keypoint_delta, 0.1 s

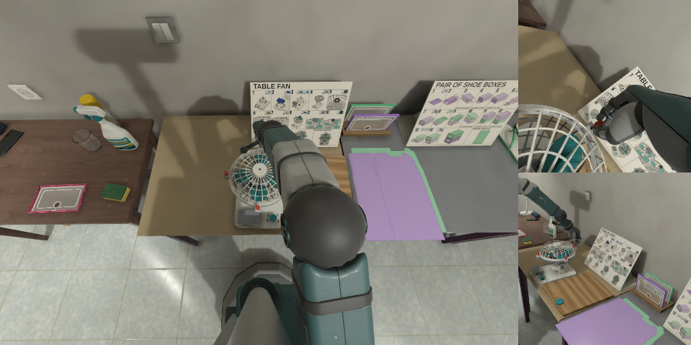R 6 681 446, 5 100 1, -22 0 98, 7, tips 15 35 124, 21 58 125, 4 55 125. Base. Head 90 65. Camera 884, 0 91 42, 100 0 0

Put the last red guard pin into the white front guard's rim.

R502507501496500505499501492t500506498i500496499m500497499
